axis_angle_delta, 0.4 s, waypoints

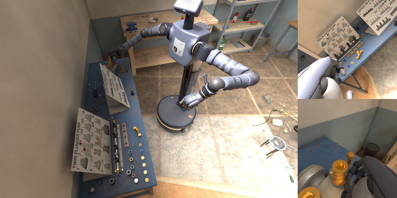R 527 -602 892, 44 1 -90, -4 -100 -3, 0, tips 17 36 106, 19 56 109, 6 45 63, -10 43 56, -22 42 51. L 420 460 1153, 0 0 -100, -88 48 0, 23, tips 17 -21 106, 16 -73 108, 6 -44 74, -10 -40 66, -21 -39 60. Base. Camera 874 774 1860, -32 -55 -77, -84 54 -4

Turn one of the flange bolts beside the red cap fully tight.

right position: -0.3 0.0 -0.3; rotation: 0.06 0.04 -1.00 7.6; gripper: 0.1; thumb: 0.4 2.2 -1.6; index: 0.5 -2.2 -1.9; middle: 0.0 0.0 0.0; ring: 0.0 0.0 0.0; little: 0.1 -0.1 0.1
left position: -0.2 0.1 0.1; gripper: 2.4; thumb: -0.1 0.1 0.1; index: 0.0 0.0 0.0; middle: 0.0 0.0 0.0; ring: 0.0 0.0 0.0; little: 0.0 0.0 0.0
base: 0.0 0.0 0.0
